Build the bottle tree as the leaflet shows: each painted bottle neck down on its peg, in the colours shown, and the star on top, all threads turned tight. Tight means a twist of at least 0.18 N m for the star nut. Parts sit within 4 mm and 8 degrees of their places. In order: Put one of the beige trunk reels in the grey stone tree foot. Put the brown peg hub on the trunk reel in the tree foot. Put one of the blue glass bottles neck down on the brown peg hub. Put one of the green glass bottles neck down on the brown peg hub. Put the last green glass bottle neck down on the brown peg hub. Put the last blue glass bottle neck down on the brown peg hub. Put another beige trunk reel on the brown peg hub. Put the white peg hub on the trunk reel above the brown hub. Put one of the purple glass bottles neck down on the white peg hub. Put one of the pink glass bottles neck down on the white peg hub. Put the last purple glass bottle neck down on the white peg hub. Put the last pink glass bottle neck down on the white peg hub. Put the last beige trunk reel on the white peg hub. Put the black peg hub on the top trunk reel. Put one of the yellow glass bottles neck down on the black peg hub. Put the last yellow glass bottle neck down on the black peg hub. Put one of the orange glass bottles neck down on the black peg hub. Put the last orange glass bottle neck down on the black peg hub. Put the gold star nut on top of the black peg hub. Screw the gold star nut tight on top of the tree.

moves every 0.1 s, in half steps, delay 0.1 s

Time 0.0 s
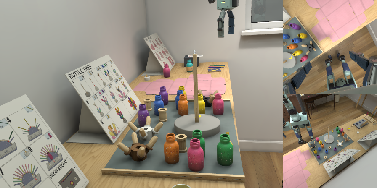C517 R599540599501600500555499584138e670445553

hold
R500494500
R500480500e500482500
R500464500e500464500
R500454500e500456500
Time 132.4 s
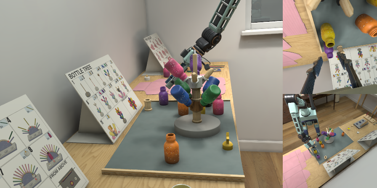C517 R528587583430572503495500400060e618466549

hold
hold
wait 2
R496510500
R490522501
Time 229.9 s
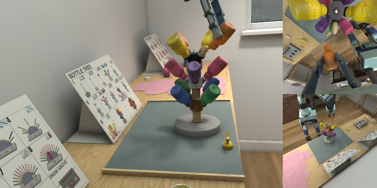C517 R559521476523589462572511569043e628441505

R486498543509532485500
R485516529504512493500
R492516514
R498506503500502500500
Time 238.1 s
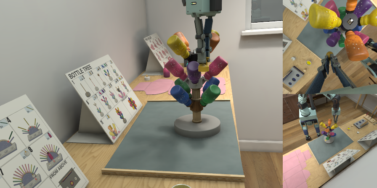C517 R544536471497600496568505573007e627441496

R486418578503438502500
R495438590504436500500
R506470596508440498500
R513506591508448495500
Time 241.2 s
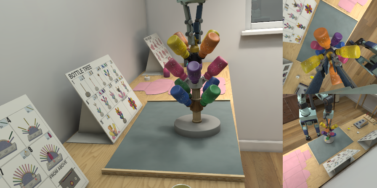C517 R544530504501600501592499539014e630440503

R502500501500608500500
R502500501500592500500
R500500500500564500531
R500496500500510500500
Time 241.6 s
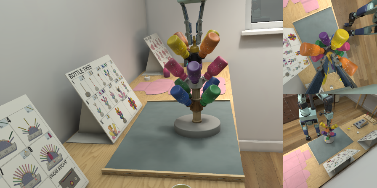C517 R544530504500600500592500461014e630440500

R500492500500458500500
R500490500500418500500
R500490500500392500500
R500492500500386500500
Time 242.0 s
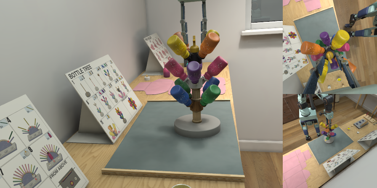C517 R545528504501600500599499483045e630440501

R500496500500384500500
R500500500500384500500
R500502500500382500500
R500502500500382500500
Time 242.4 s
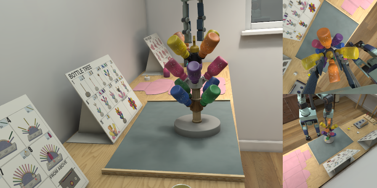C517 R544527504501600501577499564045e630440504

R500500500500382500500
R500500500500382500500
R500500500500388500468
R500502500500416500500
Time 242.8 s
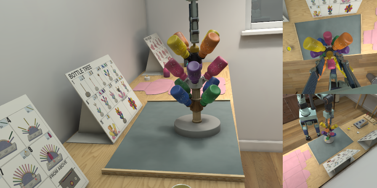C517 R544527504500600501498499600045e630440508

R500502500500446500500
R500504500500460500500
R500504500500462500500
R499504497500462500500
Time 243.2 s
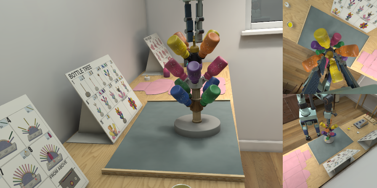C517 R545528505500600501450499587028e630440510

R498504499500460500500
R499506502498462499500
R500504500498478499500
R500500500500494500500
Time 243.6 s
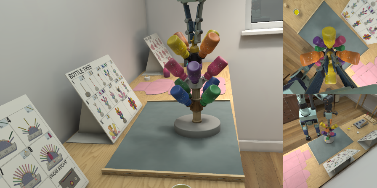C517 R544529504500600501427500568013e629441511

hold
R500500500500496500500
R500504500500480500500
R500504500500476500500
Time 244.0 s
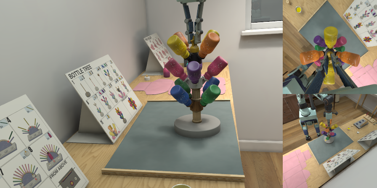C517 R544529504501600501424500565013e629441512

R500502500500510500500
R500502500500550500500
R500500500500584500500
R500500500500608500500
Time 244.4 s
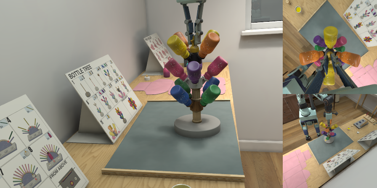C517 R544530504501600500429500570013e629441511

R501500498500614500500
R501500498500618500500
R500500500500618500500
R500500500500616500500
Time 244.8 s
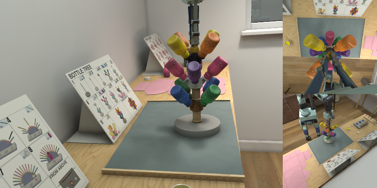C517 R544530504500600500506500600014e630440507

R500500500500618500500
R500500500500618500500
R500500500500616500500
R500500500500616500500
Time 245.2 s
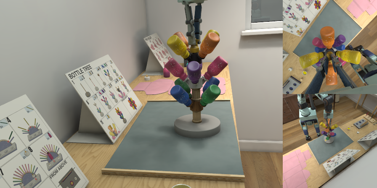C517 R544530504500600500581500558014e630440504

R502500501500618500500
R502500501500612500500
R502500501500592500500
R502500501500568500500
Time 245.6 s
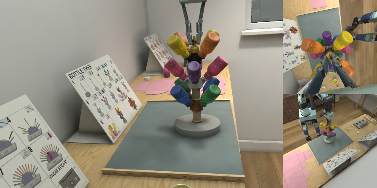C517 R544530504500600500597500476014e630440500

R500500500500536500500
hold
hold
R500496500501472498532
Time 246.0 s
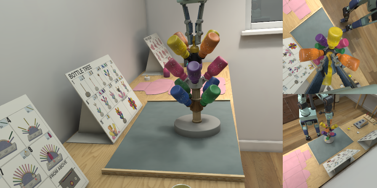C517 R544530504500600500584500447014e630440499

R502492501501442498500
R500490500500416500500
R500488500500394500500
R500492500500384500500
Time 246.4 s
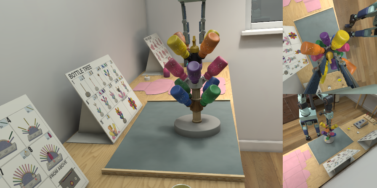C517 R545528504501600501598500482039e630440500

R500498500500382500500
R500500500498382499500
R500500500500384500500
R500500500500384500500
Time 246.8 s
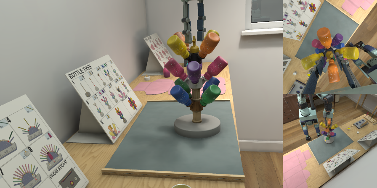C517 R545527504501600501576499565046e630440504

R500500500500384500500
R498500499500382500500
R500502500500382500468
R500504500500382500500
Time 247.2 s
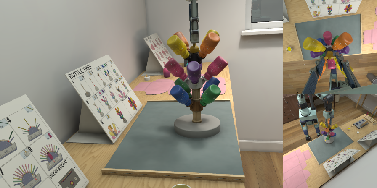C517 R544527504500600501498499600046e630440508

R499508502500386500500
R500510500500404500500
R500510500501434498500
R501508498500488500500
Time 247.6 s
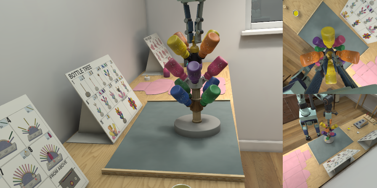C517 R544529504500600501426500567015e630440511

R500504500500542500500
R500498500500584500500
R501498498500606500500
R501500498500614500500
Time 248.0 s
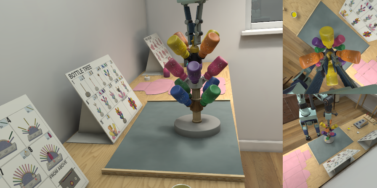C517 R544530504500600501442500582014e629441510

R500500500500618500500
R500500500500618500500
R500500500500618500500
R500500500500618500500
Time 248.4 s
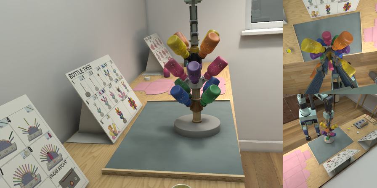C517 R544530504500600501525499597014e630440506

R500500500500618500500
R502500501500616500500
R502500501500618500500
R502500501500616500500
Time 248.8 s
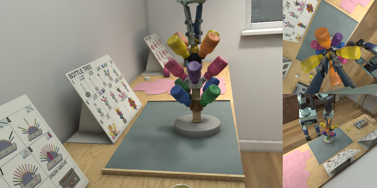C517 R544530504500600500591500541014e630440503

R502500501500612500500
R502500501500594500500
R502500501501566498531
R500496500501512498500
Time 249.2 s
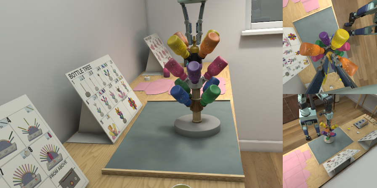C517 R544530504500600500592500462014e630440499

R500492500500458500500
R500488500499416502500
R500488500500392500500
R498494499500382500500
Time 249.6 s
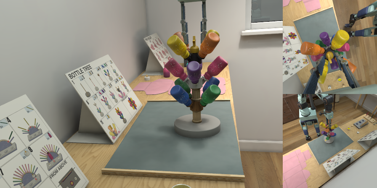C517 R545528504501600500598500482045e630440500

R498498499500382500500
R500500500500384500500
R502500501500386500500
R500500500500384500500
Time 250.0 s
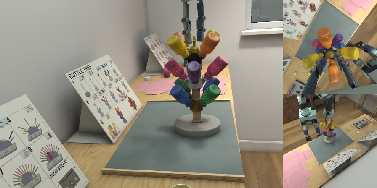C517 R544527504500600501576499565045e630440504

R500500500500382500500
R500500500500382500500
R500502500500384500468
R500504500500386500500
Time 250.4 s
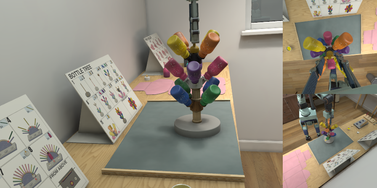C517 R545527504500600501497499600045e630440507

R500508500500386500500
R500510500500404500500
R500512496498432499500
R499508497500488500500
